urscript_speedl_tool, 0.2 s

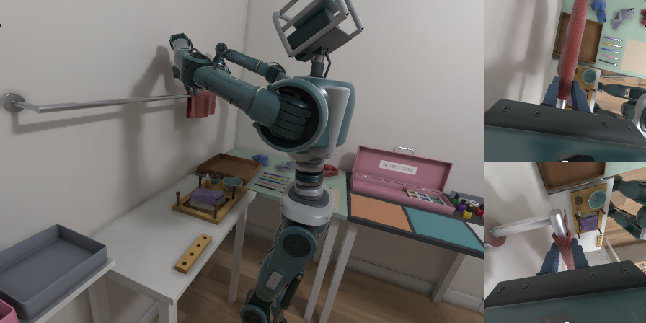R -140 117 1265, -13 94 -32, 93 0 -37, 24. L -210 116 1091, 17 89 41, 93 0 -38, 24. Base. Camera 586, 4 36 93, 99 -10 0

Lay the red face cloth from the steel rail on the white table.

speedl(in_tool([-0.003, 0.003, -0.010, 0.00, 0.00, 0.00]), a=5) # right
rq_move(205) # right
speedl(in_tool([0.003, 0.002, -0.005, 0.00, 0.00, 0.00]), a=5) # left
rq_move(205) # left
set_base([0.000, 0.000, 0.00])
